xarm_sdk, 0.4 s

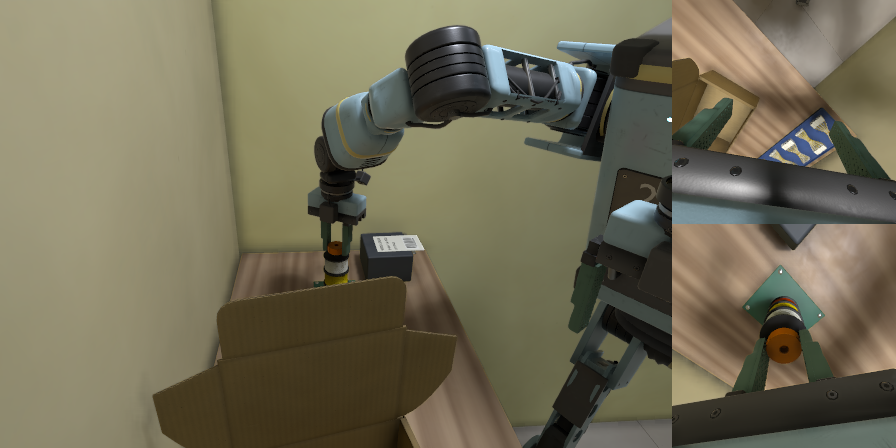R 340 -527 140, 0 0 -100, -45 89 0, 35. L 429 52 336, 0 1 -100, 0 100 1, 110. Camera 813 119 602, -53 -72 -45, -81 59 1
right.set_servo_cartesian([339.6, -527.2, 140.2, -179.9, -0.2, -153.5])
right.set_gripper_position(269)
left.set_servo_cartesian([428.9, 51.6, 335.9, 179.5, 0.0, -179.9])
left.set_gripper_position(850)

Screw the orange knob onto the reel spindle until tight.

right.set_servo_cartesian([341.2, -528.2, 140.1, -179.7, 0.3, -203.8])
right.set_gripper_position(196)
left.set_servo_cartesian([429.1, 51.6, 336.1, 179.5, 0.0, -179.9])
